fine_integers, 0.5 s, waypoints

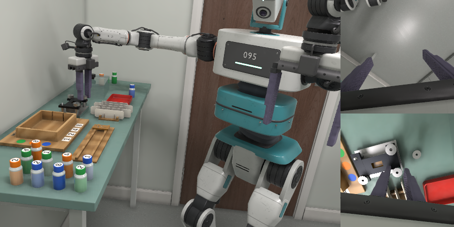R 417 -575 63, 0 0 -100, -96 -28 0, 33. L 445 294 229, 0 0 -100, 0 100 0, 128. Base. Camera 1091 481 457, -71 -61 -34, -67 74 9
41692,-57509,6273,-25176,18791,39,3307,44522,29374,22932,2,31410,4,12800,0,0,0

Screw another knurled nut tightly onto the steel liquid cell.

41679,-57515,6323,-31400,1600,39,3307,44525,29376,22928,2,31410,5,12800,1,-2,-3
